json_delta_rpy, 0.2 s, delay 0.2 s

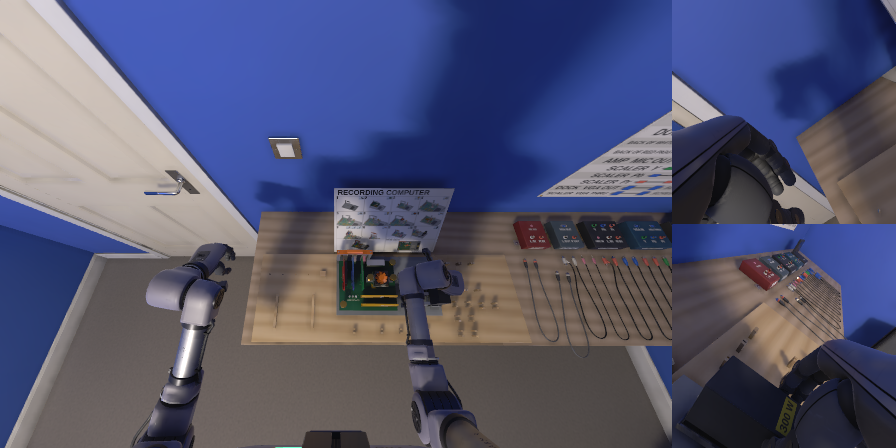R 362 -374 106, 0 0 -100, 0 -100 0, 34, tips 15 23 124, 23 72 126, 5 72 125, -12 43 55, -28 40 51. L 391 331 246, 0 0 -100, -100 -3 0, 21, tips 15 -29 125, 22 -65 125, 5 -64 125, -11 -40 66, -27 -37 59. Base. Head 0 66. Camera 220 0 926, 41 0 -91, 0 -100 0

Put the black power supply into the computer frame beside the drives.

{"right": {"position": {"x": 0.5, "y": -0.6, "z": -5.8}, "grip": 0.20}, "left": {"grip": 0.21}}
